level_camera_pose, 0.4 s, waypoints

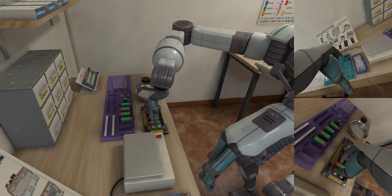R 39 577 671, 6 94 -33, -13 34 93, 20, tips 20 38 154, 34 78 155, 9 79 155. L 193 351 245, 0 100 0, 95 0 31, 119, tips 22 14 152, 30 -130 154, 6 -130 154. Base. Camera 621, 0 56 83, 100 0 0
R510644418506594467487534593020t500500500i500500500m500500500 L548588311500600500595500531119t500500500i500500500m500500500 B500500500

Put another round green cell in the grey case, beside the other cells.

R510641418505594466487534593023t501499500
